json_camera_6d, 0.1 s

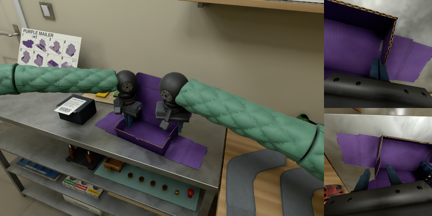R 38 75 715, 1 64 77, -99 -7 8, 46. L -144 71 844, -4 81 58, -89 -30 35, 2. Base. Camera 563, 5 -82 -57
{"right": {"position": [0.038, 0.075, 0.715], "rotation": [-0.107, 0.763, -0.638, -0.994, -0.073, 0.079], "gripper": 0.046}, "left": {"position": [-0.144, 0.071, 0.844], "rotation": [-0.461, 0.503, -0.731, -0.886, -0.299, 0.354], "gripper": 0.002}, "base": [0.000, 0.000, 0.000]}

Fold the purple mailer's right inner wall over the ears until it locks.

{"right": {"position": [0.046, 0.083, 0.699], "rotation": [0.054, 0.741, -0.669, -0.998, 0.023, -0.055], "gripper": 0.059}, "left": {"position": [-0.146, 0.085, 0.853], "rotation": [-0.464, 0.493, -0.736, -0.885, -0.300, 0.357], "gripper": 0.000}, "base": [0.000, 0.000, 0.000]}
